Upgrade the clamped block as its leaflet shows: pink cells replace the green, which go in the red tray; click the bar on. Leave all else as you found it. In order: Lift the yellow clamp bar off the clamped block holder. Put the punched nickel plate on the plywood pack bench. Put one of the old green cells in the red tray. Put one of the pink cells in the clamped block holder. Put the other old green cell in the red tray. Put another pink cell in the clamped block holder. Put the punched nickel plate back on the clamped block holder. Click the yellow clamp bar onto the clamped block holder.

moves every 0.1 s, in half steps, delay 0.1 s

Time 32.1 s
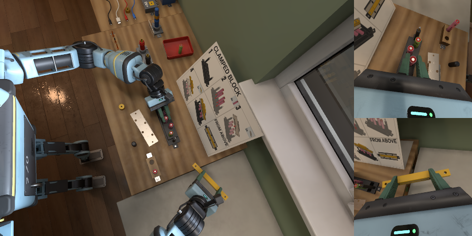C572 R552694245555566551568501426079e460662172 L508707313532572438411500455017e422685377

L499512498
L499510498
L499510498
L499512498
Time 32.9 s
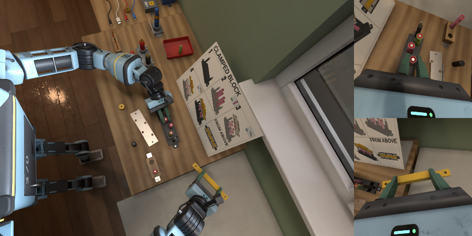C572 R552694245555566551568501426079e460662172 L508712313532572438411501455017e421687377

hold
L500502500
hold
L501490502
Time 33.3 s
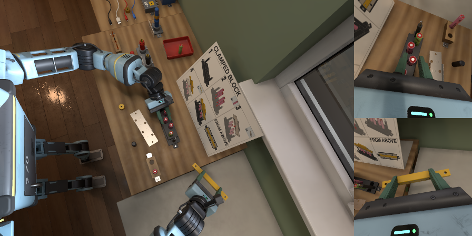C572 R552694245555566551568501426079e460662172 L508712313531572438411500455029e421687377

L501474502
L505460488
L515454462
L523454437500502500503
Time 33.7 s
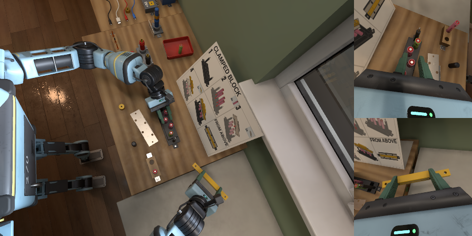C572 R552694245555566551568501426079e460662172 L509706311532572438411500455029e423685377

L527460429
L523478440
L511506466498500501500
L501520489
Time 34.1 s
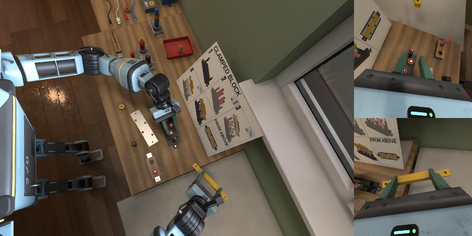C572 R552694245555566551568501426079e460662172 L514699297531572437410500456032e431681367

L500514500500500500500
hold
hold
hold
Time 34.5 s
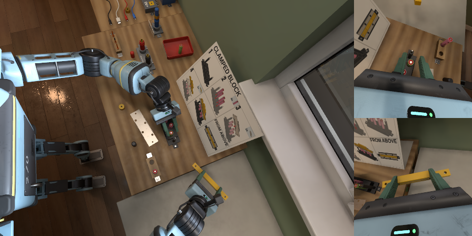C572 R552694245555566551568501426079e460662172 L514702297530572437410499456032e431682366

hold
L500514500500500500497
L500530500502500499500
L499536498
L499534498
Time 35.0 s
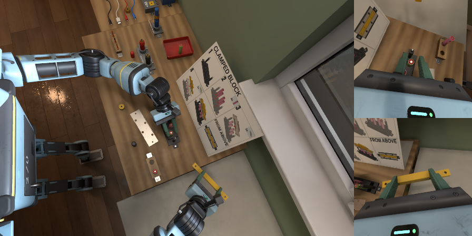C572 R552694245555566551568501426079e460662172 L514705297531572437410500456029e431683366

L500530500
L500524500
L500514500
hold
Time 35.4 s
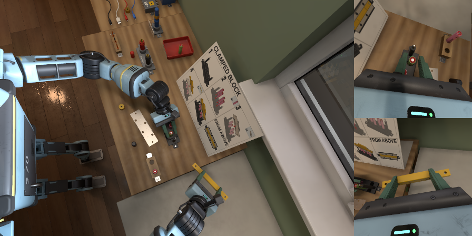C572 R552694245555566551568501426079e460662172 L514711297531572438410500456029e429686365

hold
L500500500500500500471
hold
hold
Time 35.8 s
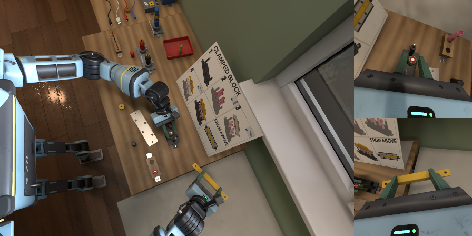C572 R552694245555566551568501426079e460662172 L514712297531572438410500456027e429686365

hold
hold
hold
L500480500
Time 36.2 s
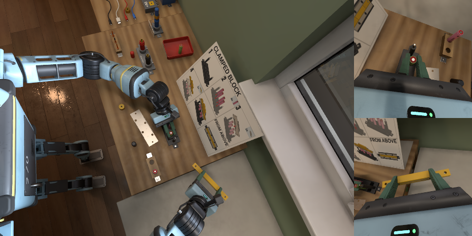C572 R552694245555566551568501426079e460662172 L514712297531572438410500456017e429686365

L500456500
L501432502
L501420507500498500500
L500412526500494500500
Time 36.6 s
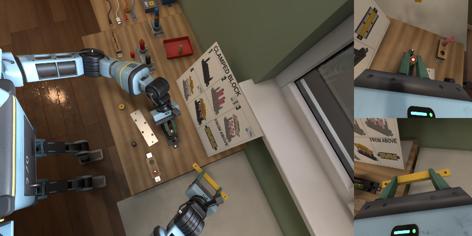C572 R552694245555566551568501426079e460662172 L514701297531572438411500455017e431682366

L501416548501490502500
L504442577500482500500
L504470600500474500500
L503490611500470500500
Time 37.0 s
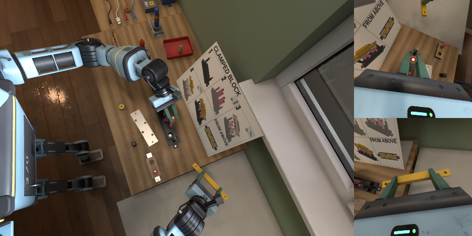C572 R552694245555566551568501426079e460662172 L515687310538572442416500446017e430674373

L504496613500470500500
L504502613500472500500
L503500611500472500500
L502500612500472500500
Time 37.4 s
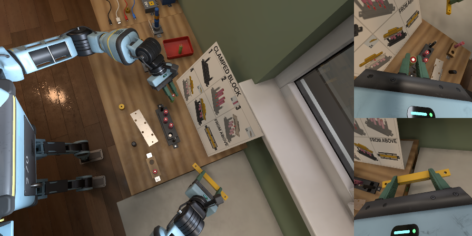C572 R552694245555566551568501426079e460662172 L515686335549572451430500429017e422674385

L503500614500472500500
L503500614500470500500
L503500614501470502500
L500498614503472500500
